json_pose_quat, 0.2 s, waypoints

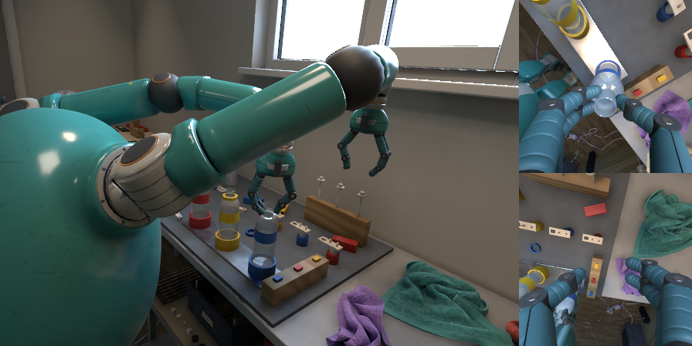R 517 -400 306, 0 0 -100, 0 -100 0, 51, tips 0 -34 145, 12 34 147, -12 33 146. L 323 -257 210, 5 10 -99, 62 -79 -5, 18, tips 0 20 145, 12 -13 146, -12 -18 146. Base. Camera -256 -602 510, 80 52 -31, 57 -82 8
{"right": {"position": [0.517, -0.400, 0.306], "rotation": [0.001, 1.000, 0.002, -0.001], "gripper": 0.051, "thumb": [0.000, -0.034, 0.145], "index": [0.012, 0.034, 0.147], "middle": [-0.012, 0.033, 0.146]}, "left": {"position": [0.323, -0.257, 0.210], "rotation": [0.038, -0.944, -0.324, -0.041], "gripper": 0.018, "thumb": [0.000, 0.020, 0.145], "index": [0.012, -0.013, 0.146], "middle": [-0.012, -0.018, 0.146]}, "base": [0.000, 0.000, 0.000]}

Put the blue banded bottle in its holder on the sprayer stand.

{"right": {"position": [0.517, -0.400, 0.307], "thumb": [0.000, -0.036, 0.145], "index": [0.012, 0.034, 0.146], "middle": [-0.012, 0.034, 0.146]}, "left": {"position": [0.331, -0.251, 0.201], "rotation": [0.030, -0.946, -0.324, -0.011], "gripper": 0.003, "thumb": [0.000, 0.013, 0.142], "index": [0.012, -0.007, 0.144], "middle": [-0.012, -0.013, 0.144]}}
